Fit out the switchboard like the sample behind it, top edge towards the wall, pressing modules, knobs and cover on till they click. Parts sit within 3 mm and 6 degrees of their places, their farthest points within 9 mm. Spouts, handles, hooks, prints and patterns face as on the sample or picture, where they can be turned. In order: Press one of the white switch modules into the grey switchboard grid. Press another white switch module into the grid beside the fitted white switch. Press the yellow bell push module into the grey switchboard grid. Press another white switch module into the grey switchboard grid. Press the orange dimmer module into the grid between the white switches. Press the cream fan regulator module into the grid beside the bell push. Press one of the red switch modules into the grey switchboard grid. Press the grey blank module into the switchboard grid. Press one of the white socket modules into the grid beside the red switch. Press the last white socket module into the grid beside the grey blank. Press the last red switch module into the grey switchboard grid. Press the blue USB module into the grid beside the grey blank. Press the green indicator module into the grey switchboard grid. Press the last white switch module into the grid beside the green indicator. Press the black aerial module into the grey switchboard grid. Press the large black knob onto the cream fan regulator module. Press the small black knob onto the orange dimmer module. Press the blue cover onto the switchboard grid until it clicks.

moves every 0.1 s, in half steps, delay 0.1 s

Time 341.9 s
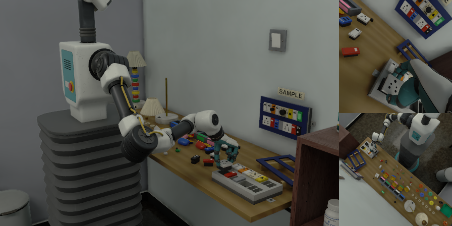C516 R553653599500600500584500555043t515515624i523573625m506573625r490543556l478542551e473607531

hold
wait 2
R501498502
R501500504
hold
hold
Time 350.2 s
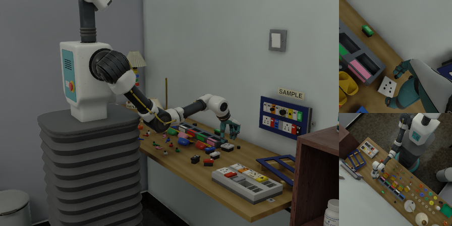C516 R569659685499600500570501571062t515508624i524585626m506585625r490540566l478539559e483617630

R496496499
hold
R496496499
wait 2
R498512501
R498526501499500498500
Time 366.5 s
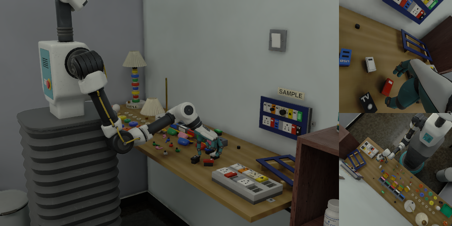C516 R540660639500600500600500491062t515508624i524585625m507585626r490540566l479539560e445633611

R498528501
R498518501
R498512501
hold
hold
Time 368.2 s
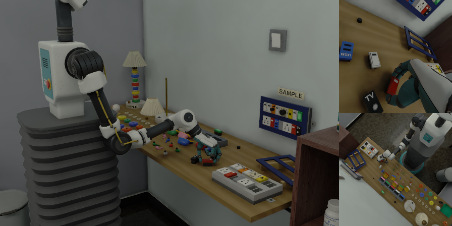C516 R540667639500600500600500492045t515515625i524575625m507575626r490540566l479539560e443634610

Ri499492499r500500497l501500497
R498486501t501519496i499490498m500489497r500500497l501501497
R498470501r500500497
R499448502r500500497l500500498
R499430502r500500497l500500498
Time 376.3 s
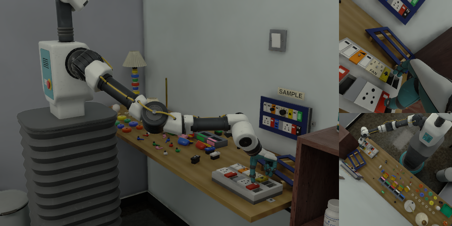C516 R583655571505600504584494554064t515505625i523585625m507585625r490540566l479539560e483597569

R481482541
R473486571499502502500
R464490596
R459492608
R459496608
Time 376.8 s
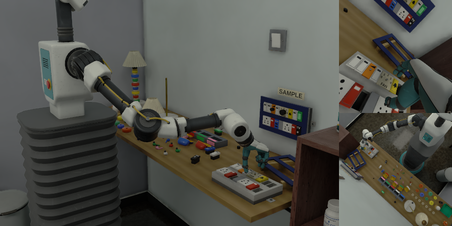C516 R578652586504600503585495553061t515508624i523585625m507585625r490540566l479539560e476604566

R459498608501502502500
R460498606499502502500
R460496606
R461496608
R461496608500502500500
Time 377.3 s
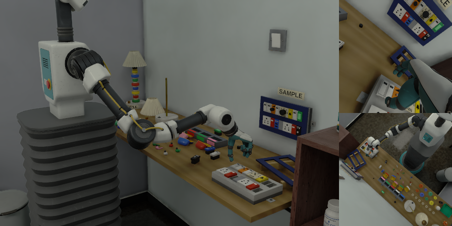C516 R568652613503600502585496552061t515508624i523585625m507585625r490540566l479539560e470615577

R461496608499502502500
R459498608
R460496606
R458498606500502500500
R458496606500502500500
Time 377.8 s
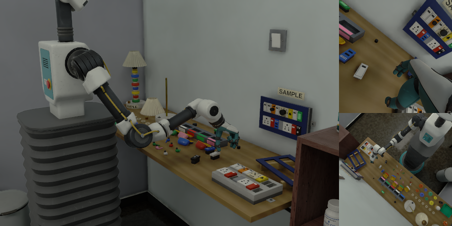C516 R559652640502600501586497551061t515508624i523585625m507585625r490540566l479539560e465624599

R458496606499502502500
R462498603
R464504598
R467516585
R474530566498500501500
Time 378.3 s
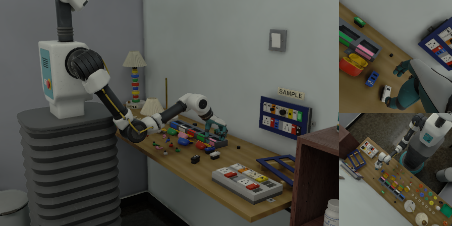C516 R549652666501600501587499550061t515508624i523585625m507585625r490540566l479539560e458625624

R481536543
R491526519
R495512506501502502500
R498502499
R498498499500500500500
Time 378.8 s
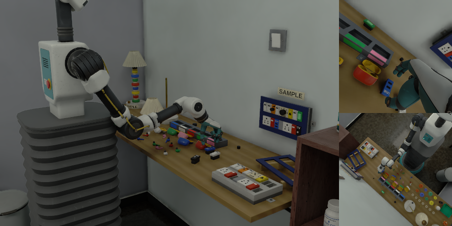C516 R546659676500600500587500550061t515508624i523585625m507585625r490540566l479539560e454625631

hold
hold
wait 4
R498512499
R498526501
R496532501
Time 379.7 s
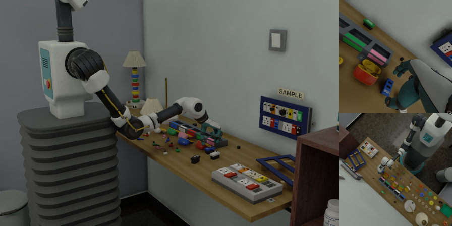C516 R546660676500600500587500550061t515508624i523585625m507585625r490540566l479539560e454625631

R496526501
R496518501
R498510501
R498504501
hold
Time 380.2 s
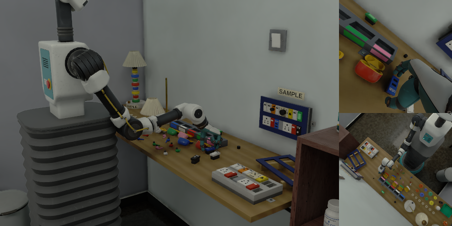C516 R546667676500600500587500550061t515508624i523585625m507585625r490540566l479539560e453625630

hold
hold
Rt500506500i500495500m500495500
hold
Ri500495500m500495500
Rt500504500i500495500m500495500
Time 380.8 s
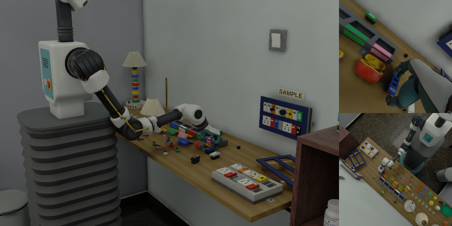C516 R546667676500600500587500550052t515513624i523580625m507581625r490540566l479539560e453625630

Rt500504500i500495500m500495500
Rt500504500i500495500m500495500
Rt500499500i500495500m500495500
Rt500504500i500499500m500498500
Rt501512499i500496500m499496499r500500497l500500498
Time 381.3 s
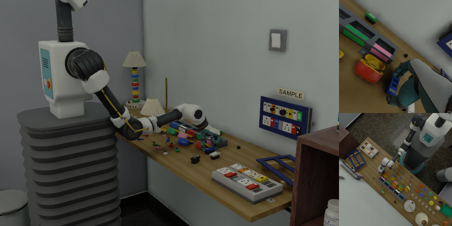C516 R546667676500600500587500550046t515514624i523575625m507575626r490540566l479539560e453625630

Rt501521497i500494499m499494498l501500497
R498486501i499493499m499493498r500500497
R498470501t501520496i499489498m500490497r500500497l501501497
R498446501m500489497r500500497
R496428501r500500497l500500498
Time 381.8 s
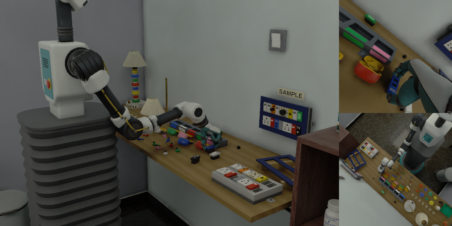C516 R546664676500600500587500550043t515518624i523576626m506576625r490540562l479540556e453625630

R491428492500494500500r500500497l500500498
R483444478500482500500
R471464459500466500500r500501497l500501498
R458480442500452500500
R451490433500444500500
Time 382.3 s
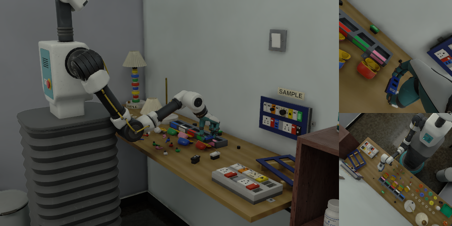C516 R542651670500600500578500563043t515517624i523575625m506575625r490541558l479540553e454626627

R451496433501442502500r499501499l500501498
R459496445501450502500
R467496458501462502500
R478496475500476500500r500501499
R488498489
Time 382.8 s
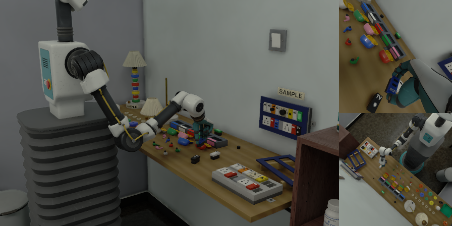C516 R532650656500600500546500589043t515517624i523575625m506575625r490542557l478542551e455630604

hold
R498498501501500502500
hold
hold
hold
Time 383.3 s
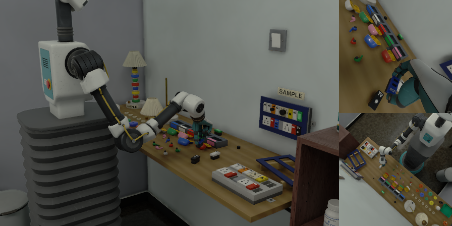C516 R531650655500600500543500590043t515517624i523575625m506575625r490542556l478542551e456629601

B499498502
B498494506
B497489511
B496485515
B495481519
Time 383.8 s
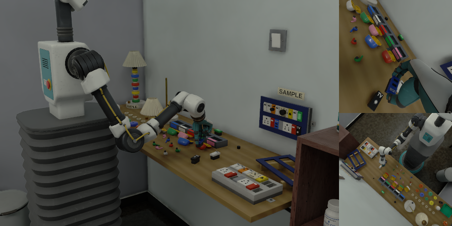C516 R532650655500600500541500591043t515517624i523575625m506575625r490542556l478542551e457629600

B494477524
B493473528
B492470531
B491466535
B490463538
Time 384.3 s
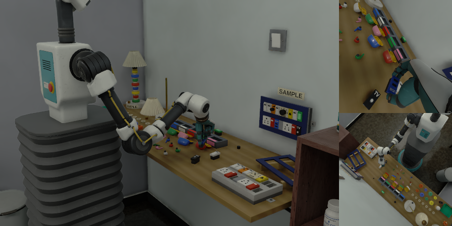C516 R534650655500600500532500595043t515517624i523575625m506575625r490542556l478542551e465629593

B489461540
B489458543
B489456545
B489454547
B488453548
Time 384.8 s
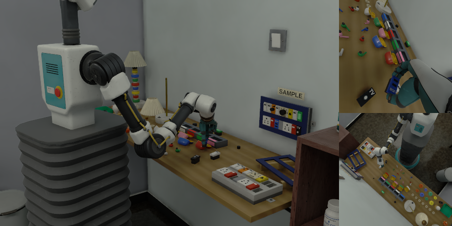C516 R538650656500600500517500599043t515517624i523575625m506575625r490542556l478542551e479629584

B488452549
B488451550
B488452549
B488453548
B488453548
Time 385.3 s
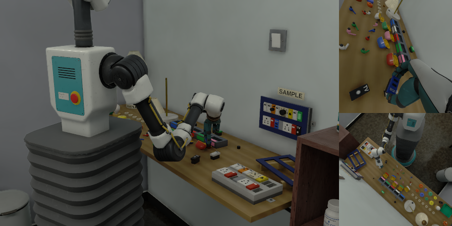C516 R542650657500600500499500600043t515517624i523575625m506575625r490542556l478542551e497629576

B489454547
B489456545
B489458544
B489460542
B490463538
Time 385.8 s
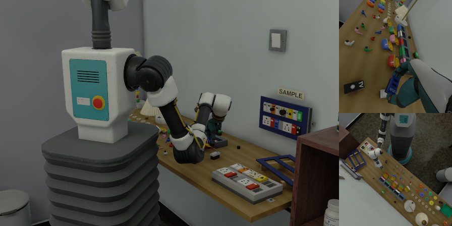C516 R545650660500600500481500598043t515517624i523575625m506575625r490542556l478542551e515629572

B491466535
B492469532
B493472528
B494476524
B494480520
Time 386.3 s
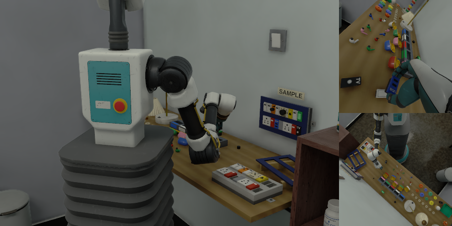C516 R548650661500600500470500595043t515517624i523575625m506575625r490542556l478542551e528630571

B495484516
B497489512
B498493508
hold
hold
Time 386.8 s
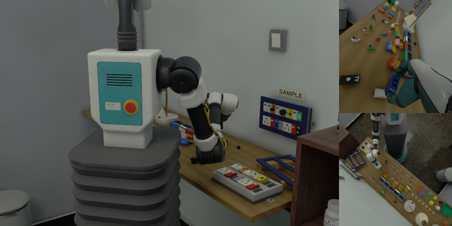C516 R548650662500600500465500594043t515517624i523575625m506575625r490542556l478542551e534630571

hold
R501496483500488500500
R506498463500476500500
R511498438500460500500
R512498421500450500500
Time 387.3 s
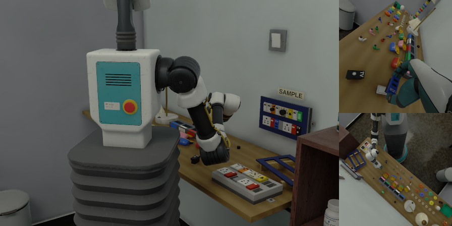C516 R549650658500600500455500589043t515517624i523575625m506575625r490542556l478542551e538629568

R512496413500444500500
R510496414501442502500
R510496416501442502500
R510496416500442500500
R512496413498440501500
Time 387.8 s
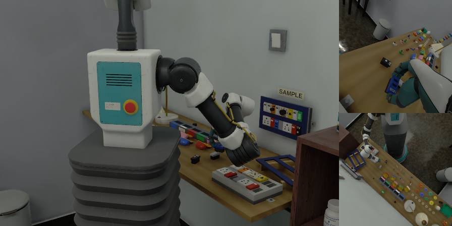C516 R553650636500600501418500558043t515517624i523575625m506575625r490542556l478542551e559621550

R512496413498440501500
R512496415499442502500
R512498415501442502500
R512498413500440500500
R512498415498442501500
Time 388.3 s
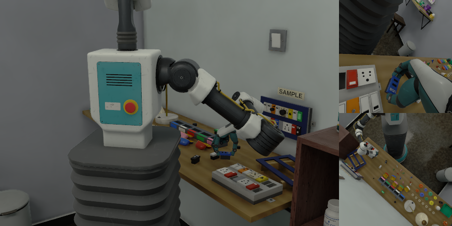C516 R556650615500600501401500510043t515517624i523575625m506575625r490542556l478542551e575605538

R512496415498442501500
R513498417498442501500
R512500419500444500500
R510504428500452500500
R508510443498462501500
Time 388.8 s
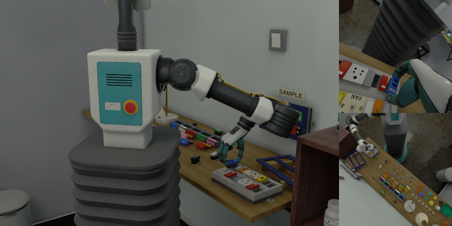C516 R560650593500600501408500461043t515517624i523575625m506575625r490542556l478542551e584588530

R505516459498472501500
R502512479500484500500
R500502492499494498500
R500498500
hold
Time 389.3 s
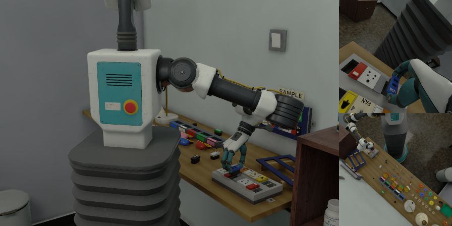C516 R561653586500600500416500446043t515517624i523575625m506575625r490542556l478542551e586581528

R499498502
R499500502
R499504502
R501508502500502500500
R500510500
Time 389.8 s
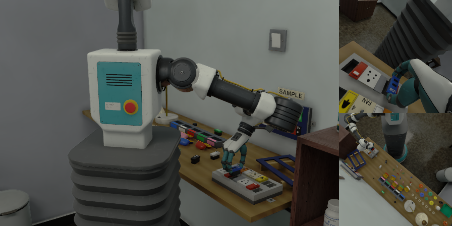C516 R561654586500600500416500446043t515517624i523575625m506575625r490542556l478542551e585583527

R498510501
R496510501
R499510502
R498510501
R498510501
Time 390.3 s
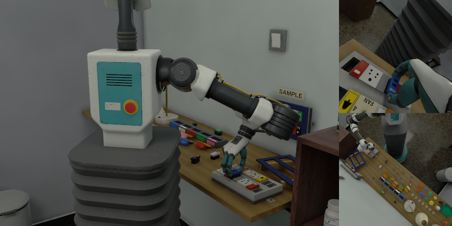C516 R561657586500600500415500447043t515517624i523575625m506575625r490542556l478542551e583588526

R498508501
R499508502
hold
hold
R498500501
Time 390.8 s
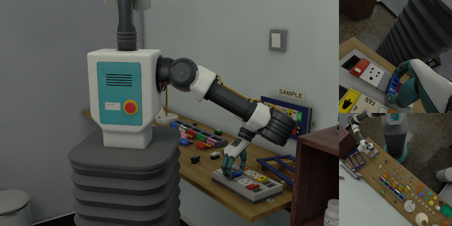C516 R561659586500600500415500447043t515517624i523575625m506575625r490542556l478542551e580593526

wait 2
Rt501510499i499495499m500495499
Rt500501500i500500501m500500501
Rt500498500i500502500m500502500
Rt500496500i500504500m500504500
Rt500495500i500506499m500506499r500499502l500499501
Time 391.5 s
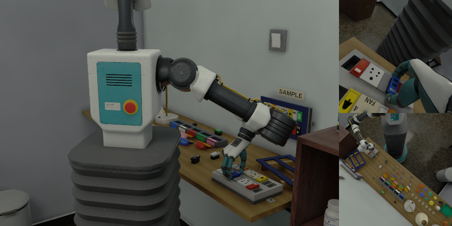C516 R561659586500600500416500447046t515516624i523577626m506577626r490542556l478542551e580593526

Rt500495500r500497503l501498505
Rt500498500i500503500m500503500r500499506l500499504
Rr500499504l501498504
R498486501r500500503l500499504
R498466501r500500502l501499504
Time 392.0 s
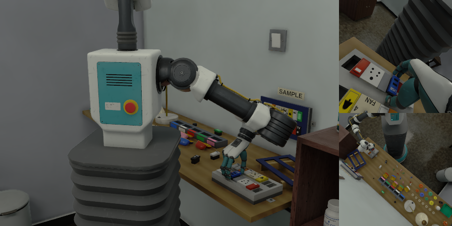C516 R561660586500600500415500447056t515511624i523583625m506583625r490540561l478540555e580593526

R484462496r500500502
R463478486r500500502
R450494479r500500502l500500501
R457498481r500500502
R472500490
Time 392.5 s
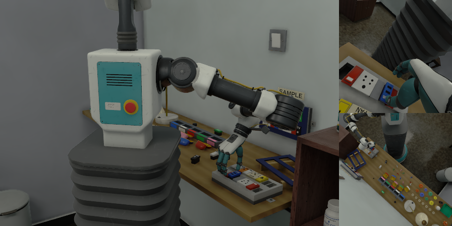C516 R556655583500600500416500446056t515511624i523582625m506583625r490540564l479539559e586580526

R486506496
R494516502
R499524502
R499530502
R500534500
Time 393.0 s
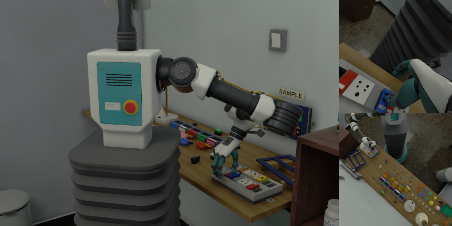C516 R552657582500600500415500447056t515511624i523582625m506583625r490540566l479539559e583586524

R500532500
Rt498502501
Rt498503501
R504522499t497504501
Rt497505501
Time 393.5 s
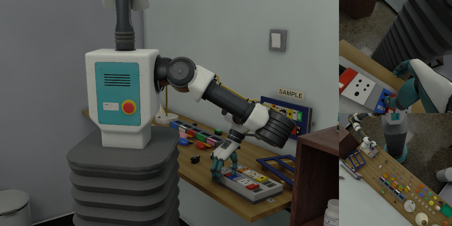C516 R552660582504600502416504446058t517509624i523582625m506583625r490540566l479539559e579593522

R504520499t497508501i500494500m500495500
R504506499t498511501i500490500
R502490499t498506501i500495500m500495500
R499478498i500495500m500495500
R497468503496502507500t500504500m500495500
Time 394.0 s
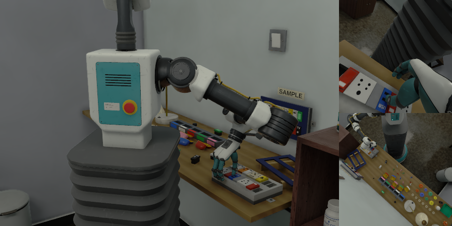C516 R553659582503600502416503446046t515515625i523575626m506578626r490540566l479539559e581590523

R500462521497508503500t500501500i500499500m500499500
R505464546499520502500t500510498i500495499m500496499r500500499l500500499
R514474575500534500500t500503500i500499500m500499500r500500501l500501500
R522486594500548500500t500508498i500496499m500495499r500500499l500500499
R520494594500554500500t500498500i500502500m500501500r500500501l500500501
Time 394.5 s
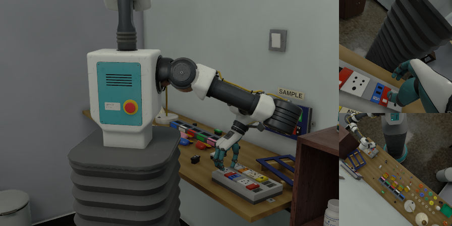C516 R554652590500600500409500458034t515523624i523571625m506572625r490540565l478539559e584587528

R518498580500554500500m500501500
R512498561502554499500
R509498543501548498500
R504498526499538498500
R500498515500528500500
